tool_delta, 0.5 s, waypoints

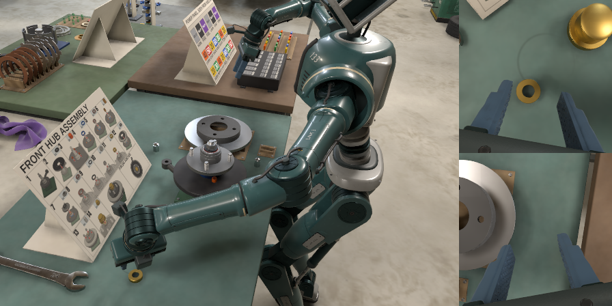R 68 649 1464, -33 94 -5, -13 0 99, 48. L -172 779 662, -18 91 37, 89 -1 45, 51. Base. Camera 845, 3 57 82, 100 -6 0

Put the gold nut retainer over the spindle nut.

R500500500 L481494547501500500500 B500500500
